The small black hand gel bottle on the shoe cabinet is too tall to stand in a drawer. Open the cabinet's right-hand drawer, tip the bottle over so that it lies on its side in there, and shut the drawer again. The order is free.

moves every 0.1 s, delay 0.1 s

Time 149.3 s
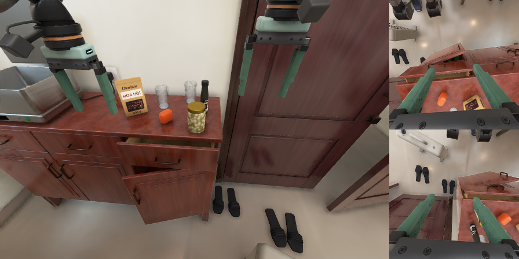C539 R538543334499600500401499512080e571499273 L438554334500600501401500512080e397509277

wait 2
L498500500
L494499500501499500500
L489499499502498500500
L485499498502498500500e492500490
L482499498502498500500e492499488
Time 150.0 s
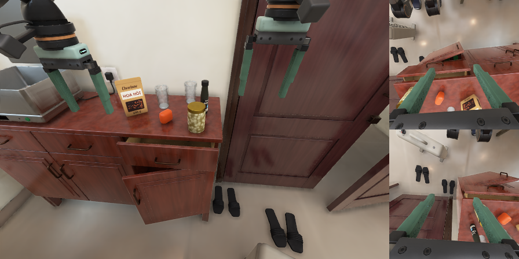C539 R538543334499600500401499512080e571499273 L434554333500600502400500510080e395509275

L479499497502497500500e490501486
L476500496502496499500e487503484
L474501495503496499500e485505482
L473503493503497499500e484507480
L472505492503497498500e484509479
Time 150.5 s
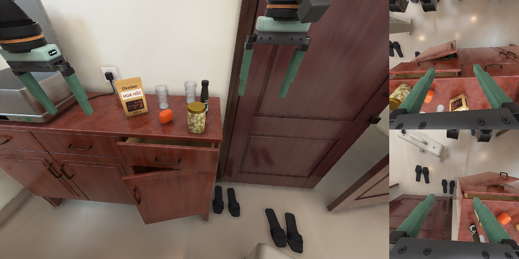C539 R538543334499600500401499512080e571499273 L422554331501600507400501504080e389510267

L472507492503497497500e483512479
L473510490502497497500e482515479
L476514489502498496500e482518480
L480517490502500495500e483522480
L485520491502501494500e484525483
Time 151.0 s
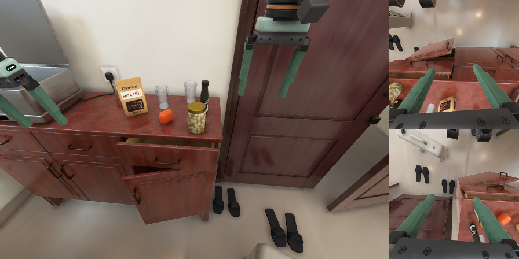C539 R538543334499600501401499512080e572499273 L407560326508599512400508499080e379518255

L490524491502502494500e485528485
L496526492502504493500e487529488
L503527494502506493500e489532492
L509527496501508493500e492530497
L515527497501510494500e494530501
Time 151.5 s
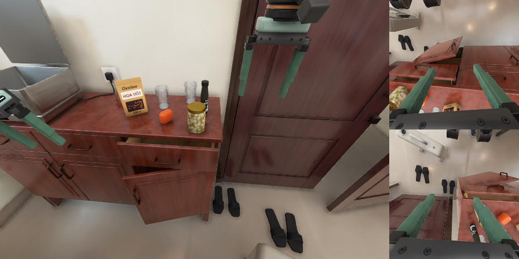C539 R538543334499600500401499512080e572499273 L405573322522596515403521508080e371535248

L522526497502512494500e496531506
L527524498502513494500e497529509
L531523499502515495500e500526515
L535520500502517496500e502526518
L540517499503518497500e504524522
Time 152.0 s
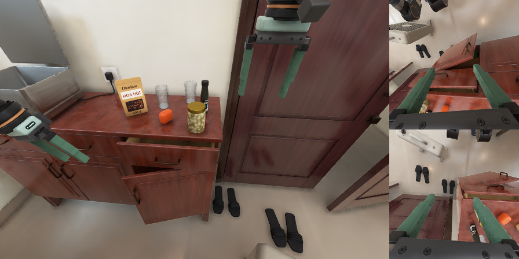C539 R538543334499600501401499512080e571499273 L419587321535593511410530533080e369550251

L542514498504519498500e506518523
L542510497504520499500e507512524
L542508496504521500500e510507528
L541506495505522502500e510504527
L539505493506522503500e513501529
